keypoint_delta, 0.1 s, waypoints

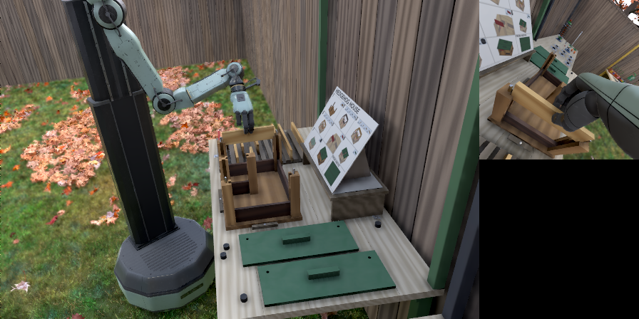R -25 672 1460, 1 100 -6, 12 -6 -99, 6, tips 19 44 148, 30 69 149, 7 69 150, -14 52 68. Base. Camera 897, -5 49 87, 100 9 0

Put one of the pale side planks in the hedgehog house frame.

R502510500501500494499500506t501528489i498486495m500486493r500500500 B500500500
